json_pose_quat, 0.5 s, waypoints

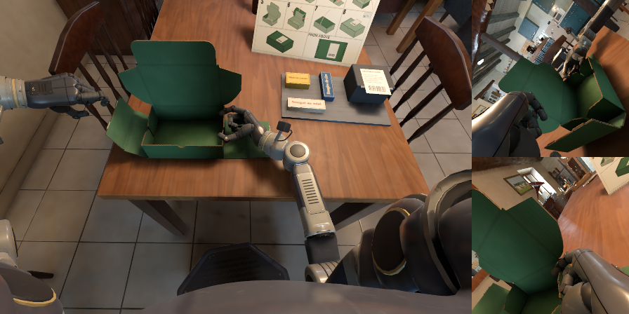R 501 -29 830, 17 98 -10, 98 -17 1, 46, tips 17 4 117, 15 86 120, 6 44 74, -10 40 66, -21 39 60. L 535 282 908, 32 -35 -88, -4 92 -38, 31, tips 15 -15 107, 16 -78 108, 6 -44 74, -10 -40 65, -22 -39 59. Base. Head -9 60. Camera 94 -9 1339, 49 -8 -87, -16 -99 0
{"right": {"position": [0.501, -0.029, 0.830], "rotation": [0.430, -0.565, -0.478, -0.517], "gripper": 0.046, "thumb": [0.017, 0.004, 0.117], "index": [0.015, 0.086, 0.120], "middle": [0.006, 0.044, 0.074], "ring": [-0.010, 0.040, 0.066], "little": [-0.021, 0.039, 0.060]}, "left": {"position": [0.535, 0.282, 0.908], "rotation": [0.153, -0.050, 0.969, -0.189], "gripper": 0.031, "thumb": [0.015, -0.015, 0.107], "index": [0.016, -0.078, 0.108], "middle": [0.006, -0.044, 0.074], "ring": [-0.010, -0.040, 0.065], "little": [-0.022, -0.039, 0.059]}, "base": [0.000, 0.000, 0.000], "head": [-0.160, 1.052]}

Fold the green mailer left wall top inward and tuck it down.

{"right": {"position": [0.499, -0.027, 0.815], "rotation": [0.432, -0.567, -0.479, -0.513], "gripper": 0.053, "thumb": [-0.002, 0.000, 0.116], "index": [0.009, 0.090, 0.119]}, "left": {"position": [0.542, 0.316, 0.871], "rotation": [0.132, -0.090, 0.920, -0.358], "index": [0.016, -0.077, 0.107], "little": [-0.021, -0.040, 0.059]}, "base": [0.000, 0.000, -0.001]}
